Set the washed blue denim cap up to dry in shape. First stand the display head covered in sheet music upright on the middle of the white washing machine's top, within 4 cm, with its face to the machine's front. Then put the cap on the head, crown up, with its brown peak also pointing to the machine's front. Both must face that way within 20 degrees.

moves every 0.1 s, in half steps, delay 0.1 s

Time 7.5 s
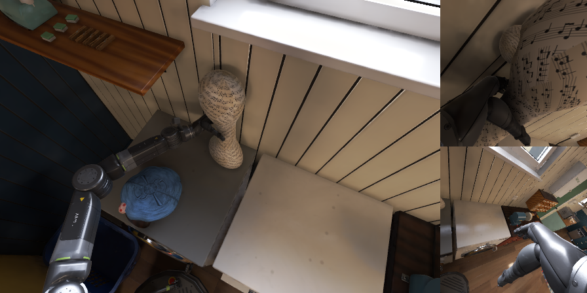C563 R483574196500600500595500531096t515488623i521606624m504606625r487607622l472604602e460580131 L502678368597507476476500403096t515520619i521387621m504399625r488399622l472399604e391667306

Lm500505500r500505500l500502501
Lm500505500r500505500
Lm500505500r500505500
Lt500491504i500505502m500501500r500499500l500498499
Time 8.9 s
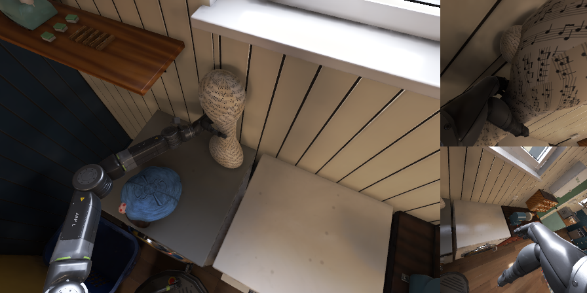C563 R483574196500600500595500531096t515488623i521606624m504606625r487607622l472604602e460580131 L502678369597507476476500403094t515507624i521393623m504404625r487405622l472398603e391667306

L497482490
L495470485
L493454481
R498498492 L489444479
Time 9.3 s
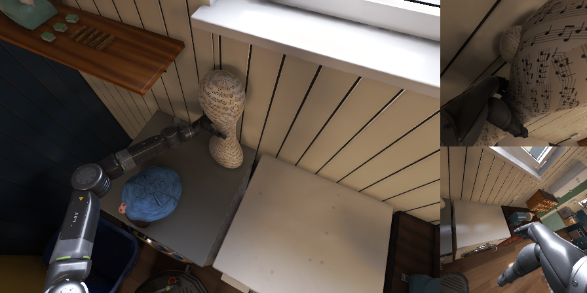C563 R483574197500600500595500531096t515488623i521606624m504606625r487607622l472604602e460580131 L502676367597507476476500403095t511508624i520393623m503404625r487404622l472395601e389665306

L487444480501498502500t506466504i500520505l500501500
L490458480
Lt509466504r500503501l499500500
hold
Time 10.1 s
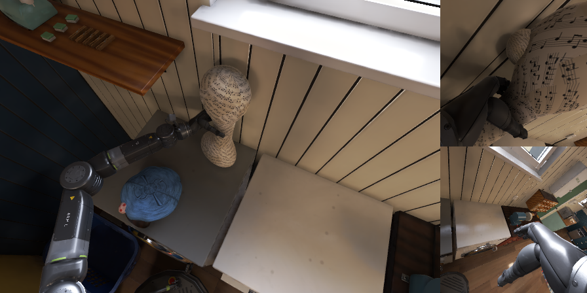C563 R483574197500600500595500531096t515488623i521606624m504606625r487607622l472604602e460580131 L501668365597507477476500403094t512509623i520395623m503406626r487405622l472395601e385661306

L506490486i500516504r500501500
L521486471502498499500
L543482451
L562478432502496499500e523508502
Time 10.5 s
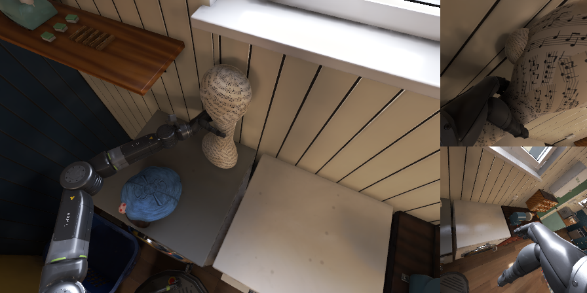C563 R483574197500600500595500531096t515488623i521606624m504606625r487607622l472604602e460580131 L503667362597507477477500403094t514509624i519394623m503406626r487404622l472395601e386661306

L575474419502494499500e535530502
L580476410500492500500e543548501
L580478405500490500500e551552499
L575468406501488497500e558552495
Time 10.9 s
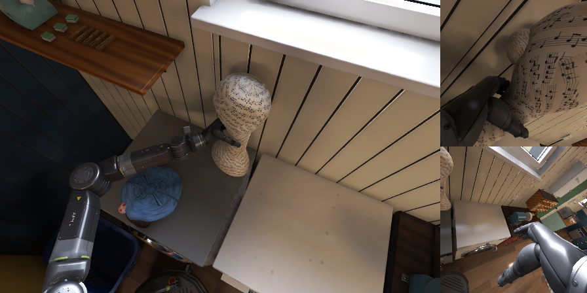C563 R483574196500600500595500531096t515488623i521606624m504606625r487607622l472604602e460580131 L518665348598507481481500402094t514509624i519394623m503406626r487404622l472395601e394669306

L572466403503488496500e570554491
L571472401502486495500t506468504i501517504m501512500e580554486
L569474398502484495500e588550480
L567476394500480496500e596544473
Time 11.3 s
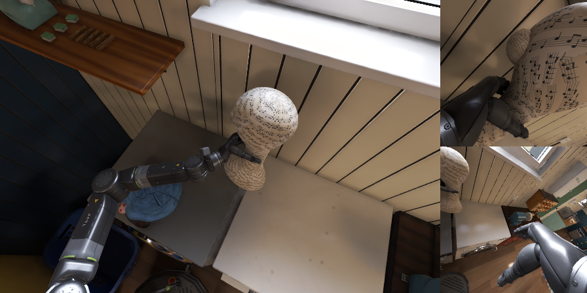C563 R483574196500600500595500531096t515488623i521606624m504606625r487607622l472604602e460580131 L532661331599505490490501400094t514509624i519395623m503406626r487404622l472395601e409679304

L561480390501478497500e603542465
L558486385501474497500e610544455
L553494383503472496500e614542442
L547500382502468495500e618540428
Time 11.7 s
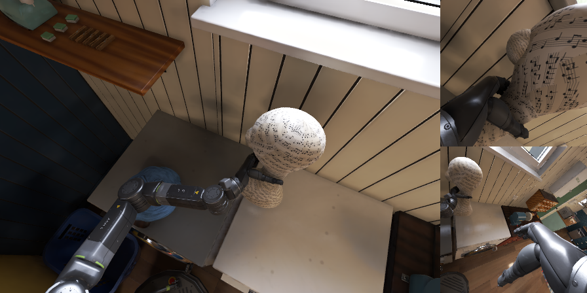C563 R484574196500600500595500531096t515488623i521606624m504606625r487607622l472604602e460580131 L544658311600503506506501400094t514509624i520395623m503406626r487404622l472395601e429687296

L542512380502464495500e617534416
L541522383502462495500t505468504i501515504r499502501e611530405
L539528392502464495500e600530397
L539532408502470495500e583532395
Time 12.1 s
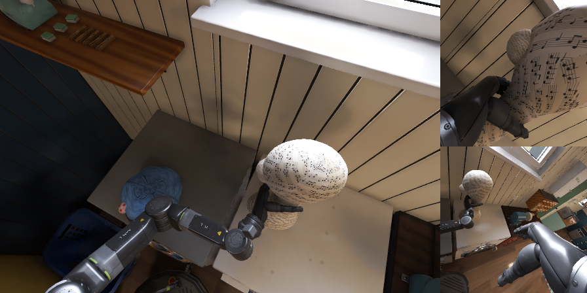C563 R484574196500600500595500531096t515488623i521606624m504606625r487607622l472604602e459580131 L552662290596499529529501404094t514509624i520395623m503406626r486404622l472395601e451694278

L535532428500478496500r501504500
L530528444501484497500
L521522462502490499500
L512522476502494499500
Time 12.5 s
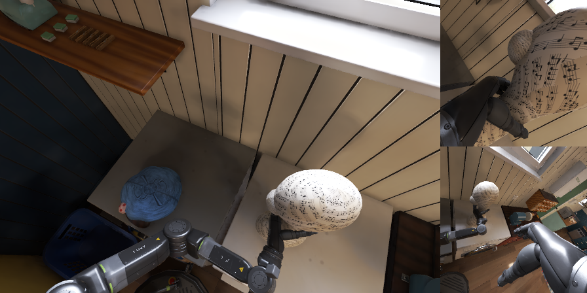C563 R484574196500600500595500531096t515488623i521606624m504606625r487607622l472604602e459580132 L558669278590496543543500409094t513509624i520394623m503406626r486405622l471395601e460697263

L506524486i501517504r500502500
L503526492
L500524496
L498522496498500501500
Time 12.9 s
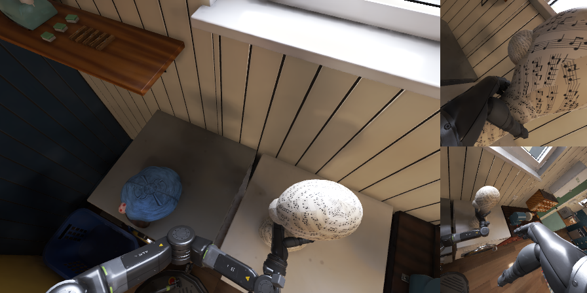C563 R483574196500600500595500531096t515488623i521606624m504606625r487607622l472604602e459580132 L560675276590495544544500410094t513509624i520395623m503406626r486404622l471395601e460699261

L498518496
hold
hold
hold
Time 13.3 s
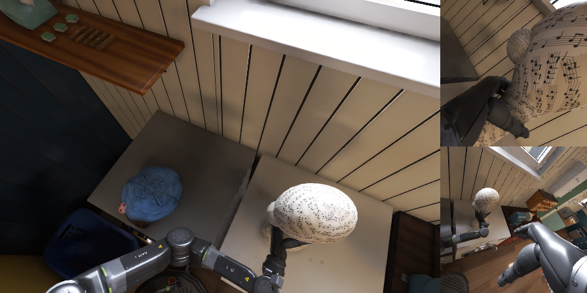C563 R483574196500600500595500531096t515488623i521606624m504606625r487607622l472604602e459580132 L560677275590495544544500410094t516510624i522395623m505406626r486405622l471395601e460700260

hold
L500496500500500500500t502468504i498515504
hold
hold
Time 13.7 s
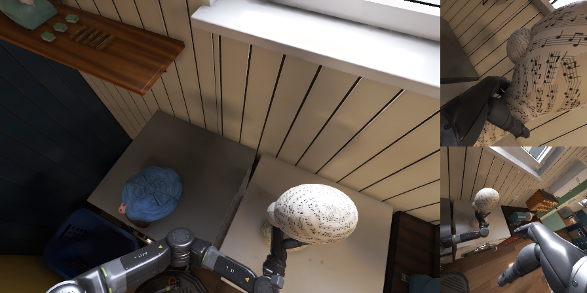C563 R483574196500600500595500531096t515488623i521606624m504606625r487607622l472604602e459580132 L560677275590495544544501410094t515510624i521394623m505406626r486405622l471395601e460700260

L498498501498500501500
L498500501t501473504i500515504m499510500r501502501
Lt500489503i500506502m500504500r500501500
L498500501499500498500t500501500i500499500m500499500r500499500
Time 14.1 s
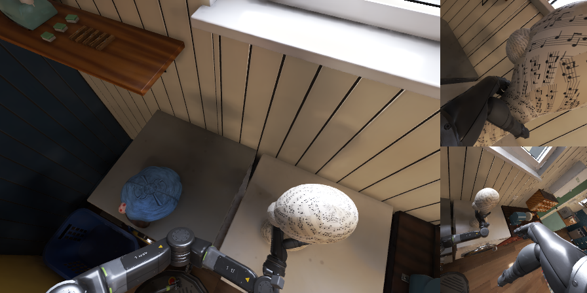C563 R483574196500600500595500531096t515488623i521606624m504606625r487607622l472604602e459580132 L560677275590495544544501410096t515511623i520393623m504406627r486405622l471395601e460700260

Lt500500499i500499500l500499499
Lt500499500i500499499m500498500r500498500l500498498
Lt500499500i500499499m500498500r500497500l500497498
Lt500503498i500496497m500495500r500494500l500495497
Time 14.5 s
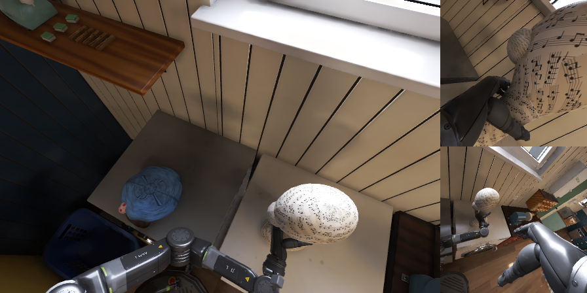C563 R483574196500600500595500531096t515488623i521606624m504606625r487607622l472604602e459580132 L560677276590495544544500410096t515514622i521391622m504404627r486403622l471393600e460700260

Lt499509494i500491494m500485496r501485497l500493496
Lt497510494i500493496m500484495r501486495
Lt500506497i500497498m500486494r501489495
L496498497i500498500m500491495r501492495l500498498
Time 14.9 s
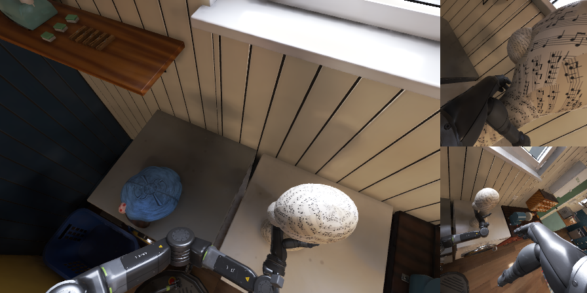C563 R483574196500600500595500531096t515488623i521606624m504606625r487607622l472604602e459580132 L560677276590495544544500410096t514523617i521383617m504388622r487387618l472388597e460700260

L484502490496500505500t502502499i500498499m500493496r500493496l500496497e490514498
L464510482493502508500r500495497e478534496
L435508470488506515500m500498498e463550494
L413498461485508519500e455558491
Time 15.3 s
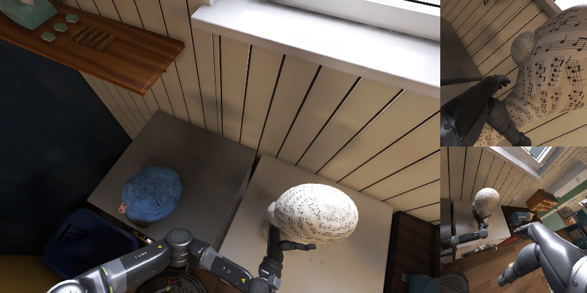C563 R484574196500600500595500531096t515488623i521606624m504606625r487607622l472604602e459580132 L554679273590502543543498410096t516524616i521382616m504381618r487381614l472384594e456705260

L399480455480512522500e456552489
L394468455480516523500e466544481
L398450462480520523500
L402438471483524524500
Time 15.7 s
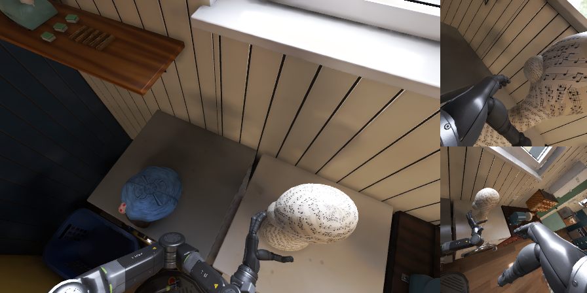C563 R483574196500600500595500531096t515488623i521606624m504606625r487607622l472604602e459580132 L535675265592520532534492406096t516525616i521381616m504381617r487380614l472384593e449714257

L410424483484530522500
L419418494488534520500
L431420506490536516500e527472504
L443420516491538513500e543482453
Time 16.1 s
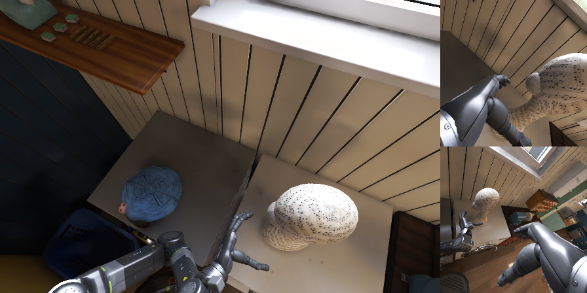C563 R483574196500600500595500531096t515488623i521606624m504606625r487607622l472604602e459580132 L519661263593535510515487402096t516525616i521381616m504381617r487380614l472384593e452710260

L456432524494538510500e555488418
L464442532496540505500e565478398
L477460539499540503500e553470428
L486470543499540498500t499499501i500502501m500501501r500502501l500502501e544462450
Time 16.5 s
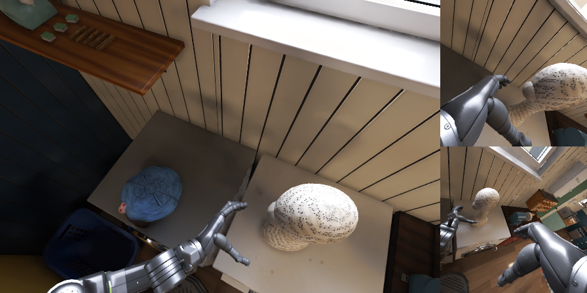C563 R483574196500600500595500531096t515488623i521606624m504606625r487607622l472604602e459580132 L512651267591538484490483402096t516525616i521381616m504381617r487380614l472384593e463706244

L499486550500540496500t499496502i500505503m500504503r500505503l500504504e521474492
L508502552500538491500e497496524
L522520552498538487500t500496502i501500500m499500500e468524548
L534536550498536483500t500491504i500503501m500501500e448544551
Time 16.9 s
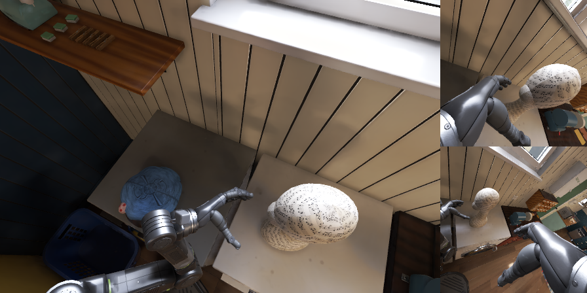C563 R483574196500600500595500531096t515488623i521606624m504606625r487607622l472604602e459580132 L513650276585534461464484408096t515521618i521385619m504384620r487385617l472388597e463704247

L551552543499534480500t500501500i500501501m500501501e431558544
L568568537497530477500t500498501i500501501m500501501e419566539
L581578526496526475500t500506497i500498499e416562534
L588582518496520475500t500499500i500501500m500501500e419552530
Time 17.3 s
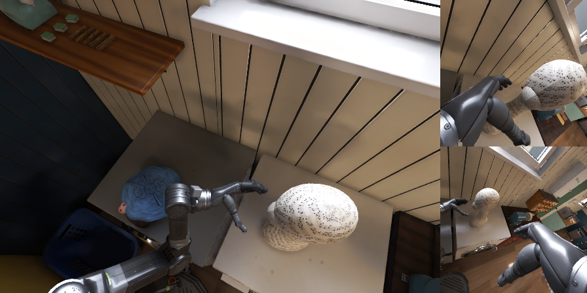C563 R483574196500600500595500531096t515488623i521606624m504606625r487607622l472604602e459580132 L525661283579522443444489418096t515519619i521386619m504385620r487385617l472388597e450715255

L587576512499514476500t500492503i500505502m500503501e432534530
L585570508498508479500t500484505i500508503m500505501e450522525
L572558506497504481500t501503498i500498499m500500501e479510508
L560548503499502485500t501508497i500496499m500498500e494504501
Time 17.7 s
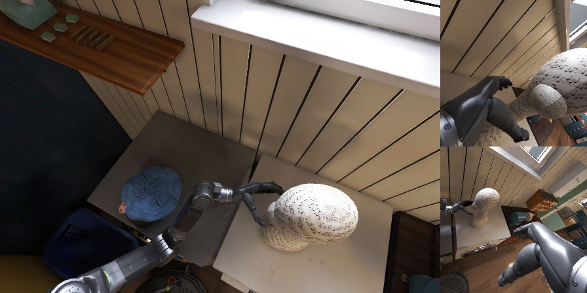C563 R483574196500600500595500531096t515488623i521606624m504606625r487607622l472604602e459580132 L540674286577510437436497423096t515510622i521391621m504388621r487385617l472388597e440720259

L539528498e497500499
hold
L503500496
L498500496500500500500
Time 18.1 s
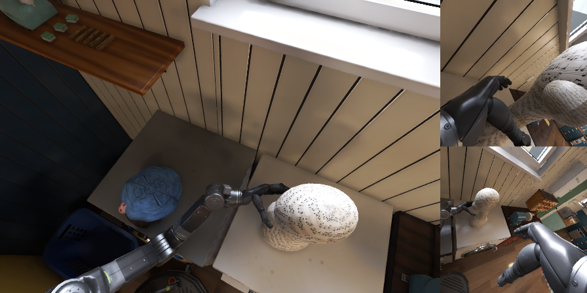C563 R483574196500600500595500531096t515488623i521606624m504606625r487607622l472604602e460580132 L545678286577507436436499423096t515520618i521386620m504386621r487385617l472388597e440720259

hold
L501498497
L509496491
L528496475500502500500
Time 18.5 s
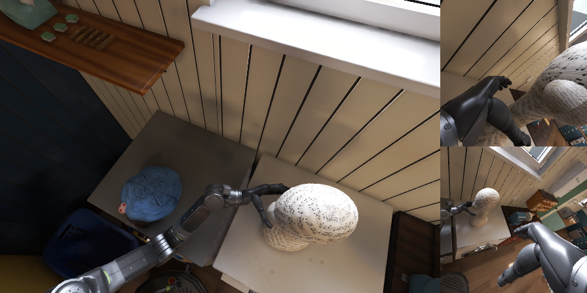C563 R483574196500600500595500531096t515488623i521606624m504606625r487607622l472604602e460580132 L545678285577507436436499423096t515520618i521386620m504386621r487385617l472388597e440720259

L545494457500504500500e518488500
L560494445503504501500e522484504
L559496448503504501500e518482513
L551498454e518482509
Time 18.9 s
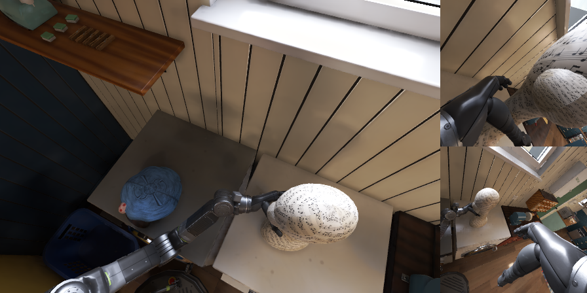C563 R483574196500600500595500531096t515488623i521606624m504606625r487607622l472604602e459580132 L555678277575508434434500425096t515520618i521386620m504386621r487385617l472388597e444717260

L536498468500502500500
L518496482
hold
hold
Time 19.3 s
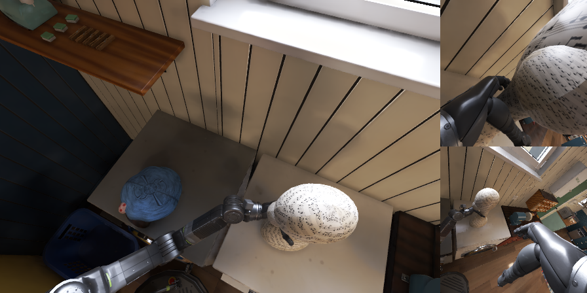C563 R483574196500600500595500531096t515488623i521606624m504606625r487607622l472604602e459580132 L560678273574508433433500425096t515520618i521386620m504386621r487385617l472388597e446715260

Lt500496503i500505503m500505503r500503502l500504503
Lt500495503r500504503
Li500506503m500505503r500504503l500504503
Lt500500499i500506503m500505502r500505503l500506504
Lm500505502r500506502l500506504
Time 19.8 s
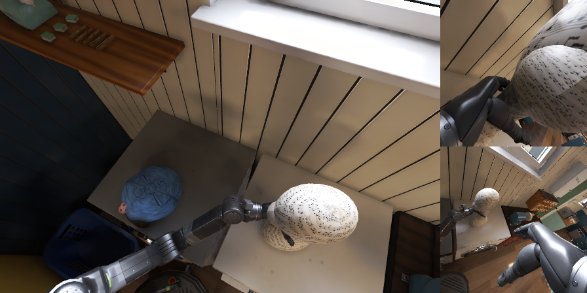C563 R483574196500600500595500531096t515488623i521606624m504606625r487607622l472604602e459580132 L560677273574508434433500425096t515517621i521392623m504391624r487389620l472392600e446716260

Li500499500m500505501r500506501
Lm500504501r500505501l500503502
Lm500505500r500506500l500504502
Lt500501500i500501500m500505500r500506500
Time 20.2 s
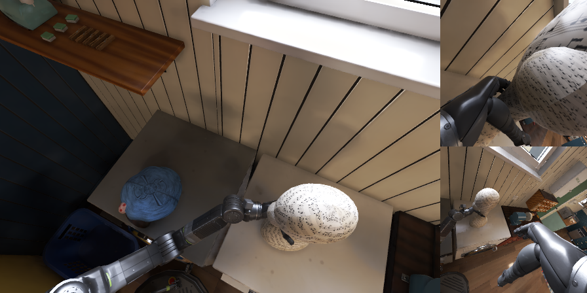C563 R483574196500600500595500531096t515488623i521606624m504606625r487607622l472604602e460580132 L560678273574508434433500425096t515519619i521391623m504397626r487396622l472399604e446715260

Lm500504500r500505500
Lm500505500r500501500l500498499
Lt500496501i500503501m500501500r500501500l500494497
Lt500482505i500509503m500504500r500503501l500495497
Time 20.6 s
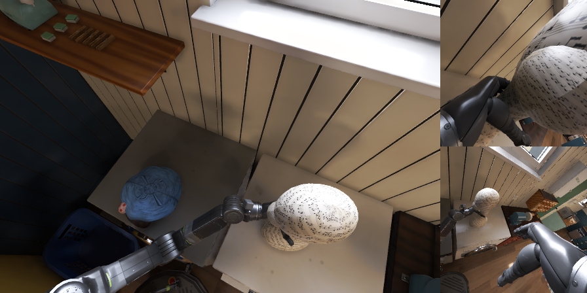C563 R483574196500600500595500531096t515488623i521606624m504606625r487607622l472604602e460580132 L560678273574508434433500425096t515520619i521392623m504401625r487400621l472400605e446715260

Lt500469506i499516504m500508500r500505501l501500500
Lt500468504i499518504m500512500r500508501l500502501
Li499518504m500513500l500503501
L501498497
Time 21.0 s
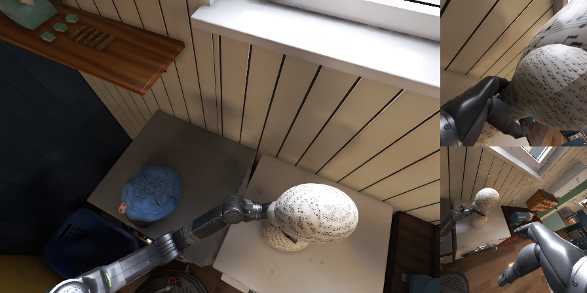C563 R483574196500600500595500531096t515488623i521606624m504606625r487607622l472604602e460580132 L559678273574508434433500425091t515504623i521396624m504400625r487400622l473399604e446716260

Lt501478501i500520504m500514500r501509501l500502501
Lt500479501i500522504l499500500
hold
L503490496
L504482498t498480501i500519504m500515500r500510501l500501501
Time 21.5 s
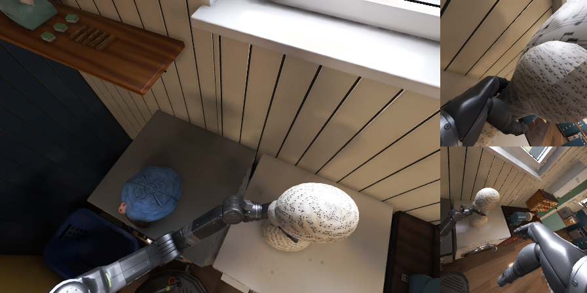C563 R483574196500600500595500531096t515488623i521606624m504606625r487607622l472604602e459580132 L560678273574508434433501425090t516503624i521396624m504400625r487400622l472400605e446716260

L505468497
L505456497
L504448495i501520504l499500500
L502450495
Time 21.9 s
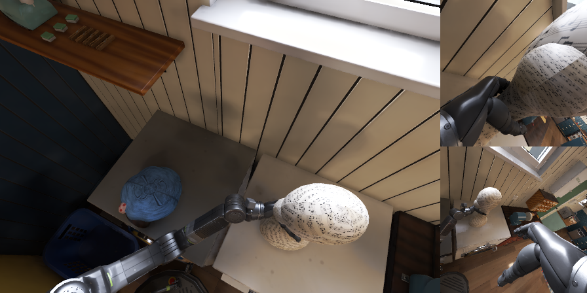C563 R484574197500600500595500531096t515488623i521606624m504606625r487607622l472604602e459580132 L561673273574508433433499426088t511503624i520398625m503401626r486401622l472401605e448713260

L500460496
L498476496t505481501i500516503l500499500
Lt505481501l501496498
Lt506481501m501513500l501500500
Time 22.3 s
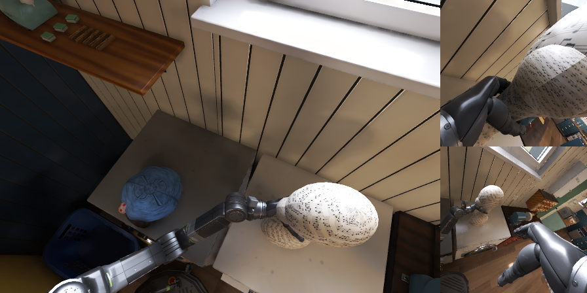C563 R483574196500600500595500531096t515488623i521606624m504606625r487607622l472604602e459580131 L562669273574508433433500425088t511503624i520398625m503401626r486401622l471399604e450711261

Ll500502501
Ll500502501
hold
L494490496
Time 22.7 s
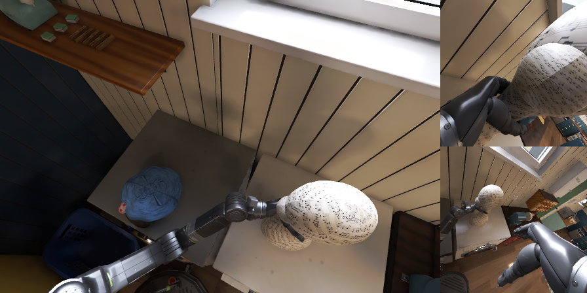C563 R483574196500600500595500531096t515488623i521606624m504606625r487607622l472604602e459580132 L562669273574507433433500425088t513503624i520398625m503402626r486401622l472401605e450711261

L493490495
Lt505482501i500517504r501509501
hold
hold
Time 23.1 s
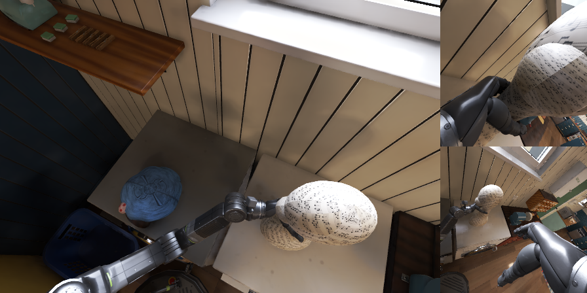C563 R483574196500600500595500531096t515488623i521606624m504606625r487607622l472604602e459580131 L561668273574507434433500425089t513503624i520396625m503402626r486402622l472400605e450712261

L500490496503492501500
L504486494502482499500e502506490
L509484491502472499500e503510480
L512486489502464499500e508510471
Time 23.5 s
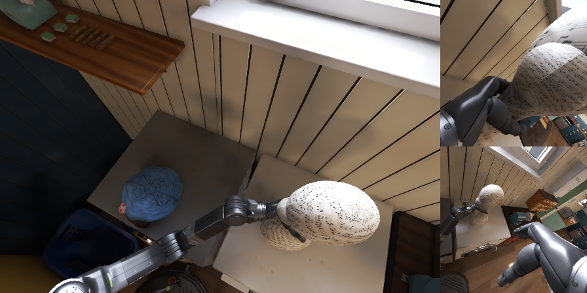C563 R484574196500600500595500531096t515488623i521606624m504606625r487607622l472604602e459580132 L562668273580508441441500419089t513503624i519396625m503402626r486402622l472400605e450713259

L514484488502460499500e513508460
L515484486501458497500t504482501i501520504l500499500e518506455
L516484487503458496500e522502451
L516488487503456496500e526500449
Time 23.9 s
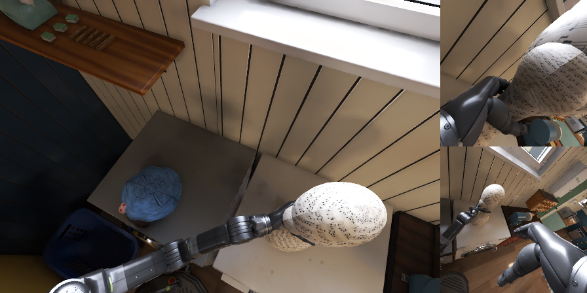C563 R484574196500600500595500531096t515488623i521606624m504606625r487607622l472604602e459580132 L566666272593507465464501407089t513503624i519397625m503402626r486402622l472400605e453714251

L518488486501456497500l500502501e528492450
L518490486501456497500e528486459
L519492488501456497500e529480465
L519494488502456499500e530474476
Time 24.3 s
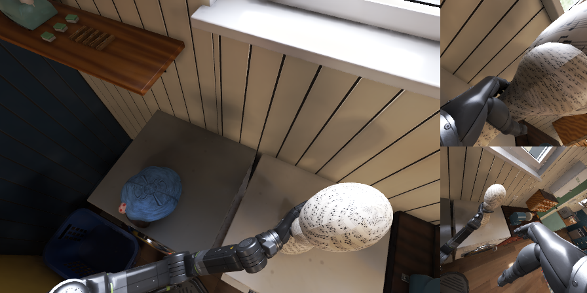C563 R484574196500600500595500531096t515488623i521606624m504606625r487607622l472604602e459580132 L570666271600505492492502400089t514503624i519397625m503402626r486402622l472402606e458712242

L519496488502456499500t503482501i501520504m501513500r501509501l500498499e533466485
L519496488501456497500e538456494
L519498488501456497500e539446498
L519498488501456497500r501508501l500501500e545436495
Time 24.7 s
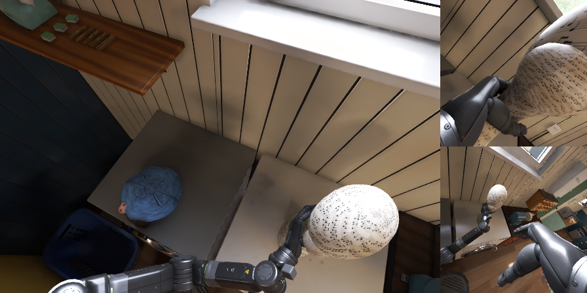C563 R484574196500600500595500531096t515488623i521606624m504606625r487607622l472604602e459580132 L574667270598504521521502402089t513504624i519397625m503403626r486402622l472401605e465705240

L519500488501460497500e546428488
L518500491501462497500r501509501l499499499e545422482
L514498493502468499500e542424476
L512498492502472499500e537426472
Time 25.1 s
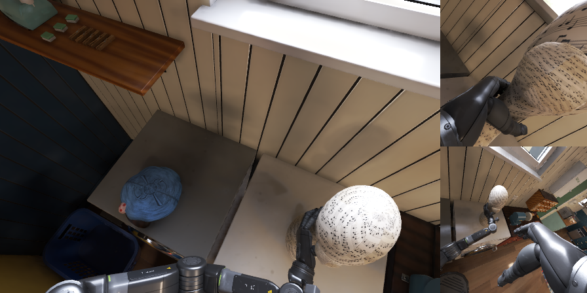C563 R484574196500600500595500531096t515488623i521606624m504606625r487607622l472604602e459580132 L578669270589502545545503411089t514504624i519397625m503403626r486403622l472403606e473691237

L508506494500480500500e527440473
L504512495499486498500e520452477
L499520498500492500500e511472486
L497522499500496500500e504488487
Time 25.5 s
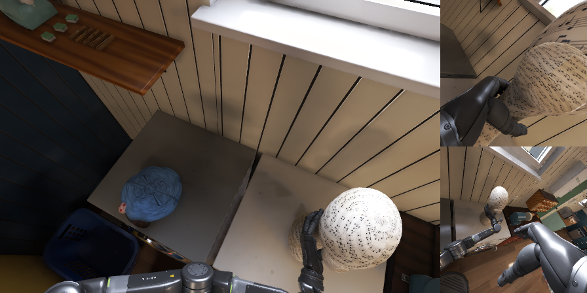C563 R484574196500600500595500531096t515488623i521606624m504606625r487607622l472604602e459580132 L579672270584501554554503416089t514504624i519397625m503403626r486403622l472403606e477683233

L497522499e500502478
L498520496e499510467
L497514495e500510473
Li502520503l498497499
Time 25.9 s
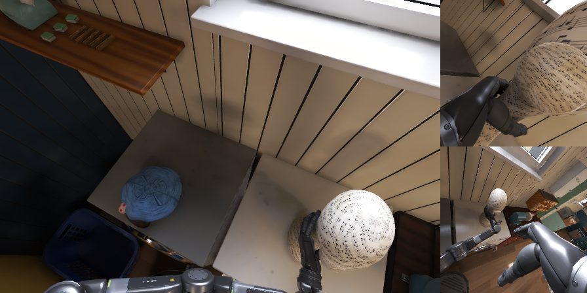C563 R484574196500600500595500531096t515488623i521606624m504606625r487607622l472604602e459580132 L579676269584501555555503416089t514504624i520397625m503403626r486403622l472403606e477684228

L496500500
Lt501482501i501518503r501507501l500498499
Li501516503m501512500l501501500
L497494499500500500500
